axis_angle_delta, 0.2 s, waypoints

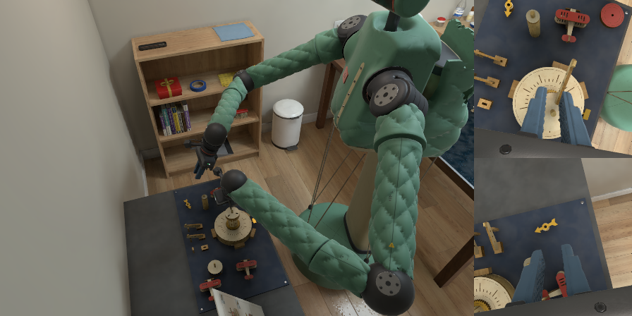R 749 173 169, 42 13 -90, 29 -96 0, 22. L 624 318 169, 16 -36 -92, -92 -40 0, 17. Camera 564 1054 1136, 2 -71 -71, -100 1 -3

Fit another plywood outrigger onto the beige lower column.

right position: 0.0 0.0 -0.1; rotation: -0.33 0.08 0.94 0.6
left position: 2.1 0.9 0.7; rotation: 0.00 0.01 1.00 15.3; gripper: 2.0
